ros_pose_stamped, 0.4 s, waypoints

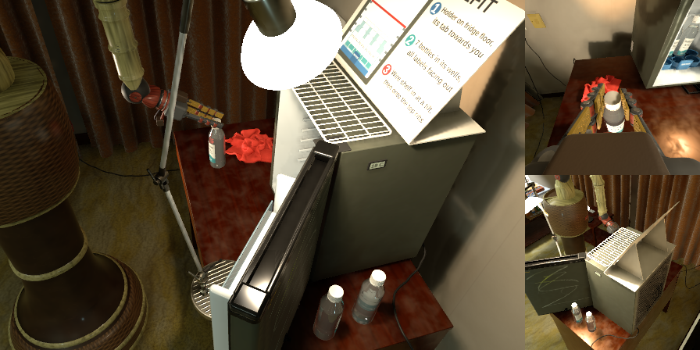R 618 -163 949, 78 -36 -51, -42 -91 0, 31. Base. Camera 29 -1134 1780, 46 56 -69, 80 -60 5
pose: {position: {x: 0.6176, y: -0.1631, z: 0.9489}, orientation: {x: 0.848, y: -0.186, z: 0.485, w: 0.106}}
gripper: {position: 0.0309}
base: {forward: 0.0000, left: 0.0000, turn_left: 0.000}

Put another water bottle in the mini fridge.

pose: {position: {x: 0.6182, y: -0.1645, z: 0.9893}, orientation: {x: 0.848, y: -0.186, z: 0.485, w: 0.106}}
gripper: {position: 0.0201}
